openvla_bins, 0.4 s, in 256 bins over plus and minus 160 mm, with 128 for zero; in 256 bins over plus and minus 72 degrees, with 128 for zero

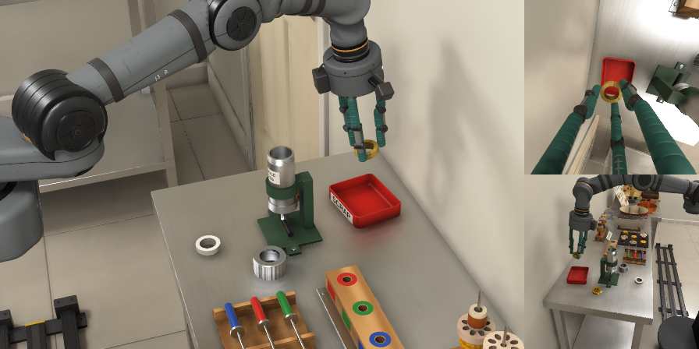R 191 -57 1618, 19 77 61, -28 64 -71, 44. Camera 1031, -5 -82 -57

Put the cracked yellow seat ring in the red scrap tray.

131 165 154 129 132 131 71
